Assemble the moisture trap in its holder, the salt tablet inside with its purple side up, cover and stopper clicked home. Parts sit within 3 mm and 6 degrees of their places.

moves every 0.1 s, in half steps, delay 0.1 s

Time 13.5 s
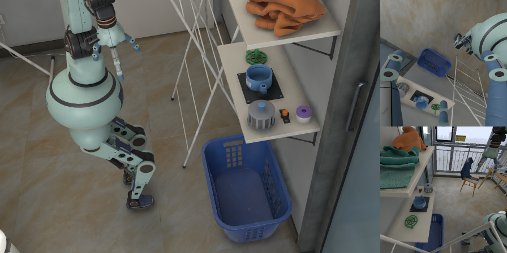C548 R420727535499600500478499598142t500418647i571541647m429541647e383667613

hold
B500499500
B501495500
B502490500
B503486500
B504481500
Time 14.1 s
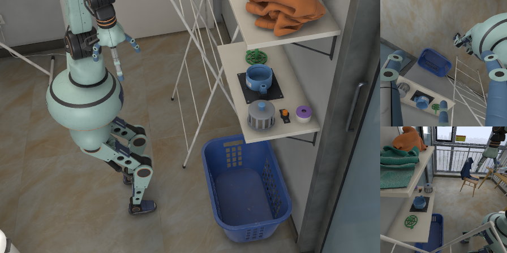C548 R421727533499600500478500598142t500418647i571541647m429541647e384667610

B504477500
B505473499
B506470499
B507468500
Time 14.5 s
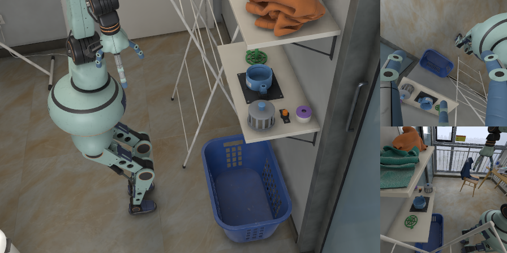C548 R425727523499600500478500598142t500418647i571541647m429541647e389667599

B507466500
B507464500
B507462499
B507462499
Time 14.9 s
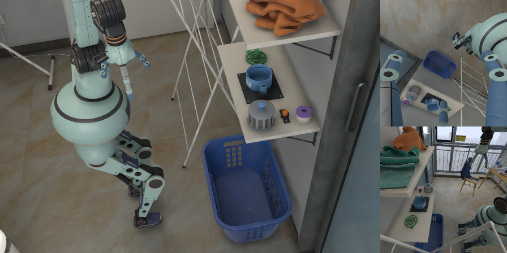C548 R432727509499600500478500598142t500418647i571541647m429541647e395667585

B507462500
B507464500
B507465500
B507467499
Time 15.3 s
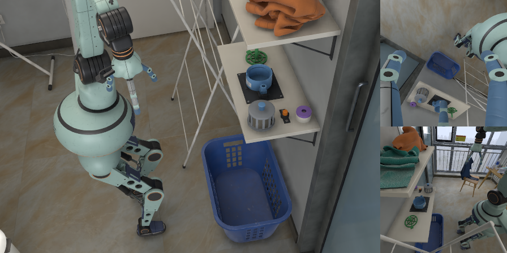C548 R438727494499600500479499598142t500418647i571541647m429541647e401667570

B506470499
B505473500
B504477500
B504481500
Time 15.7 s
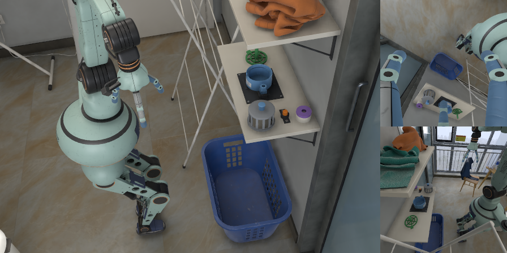C548 R443727483499600500479499598142t500418647i571541647m429541647e405667561

B503485500
B502490500
B501494500
hold
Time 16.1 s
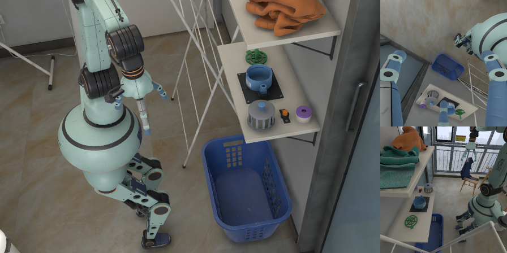C548 R445727476499600501479499598142t500418647i571541647m429541647e408667554

hold
hold
R500504500
R500514500e500514500
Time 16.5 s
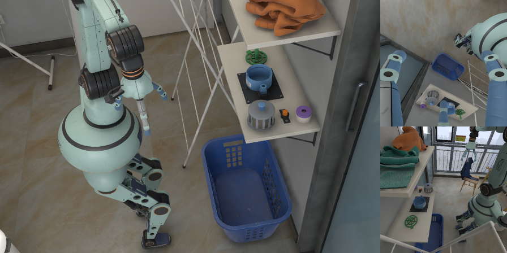C548 R445727476499600500479499598142t500418647i571541647m429541647e408667554

R500528500e502532501
R497540500e503546500
R496548499500500500500e503548500
R500552500e503546500
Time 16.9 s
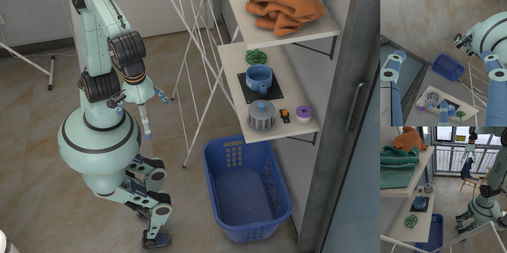C548 R445734476499600500479499598142t500418647i571541647m429541647e408675554

R503544500e502544501
R503540500e502542501
R500540500e502540501
R500538500e502540501
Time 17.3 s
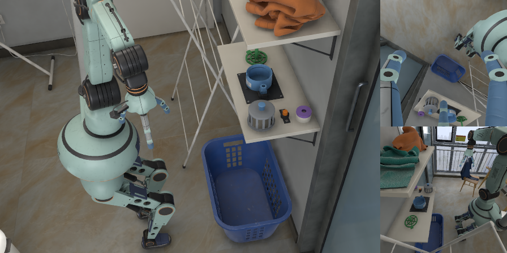C548 R445745476499600500479499598142t500418647i571541647m429541647e409684554

R502540501e503540503
R502542501e503540503
R500540500e504540501
R501534498e506540502
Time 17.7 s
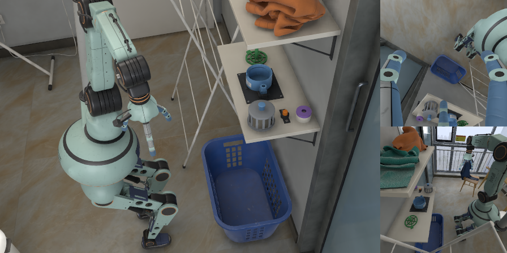C548 R445753476499600500479499598142t500418647i571541647m429541647e410693555

R500522500e506536502
hold
hold
hold
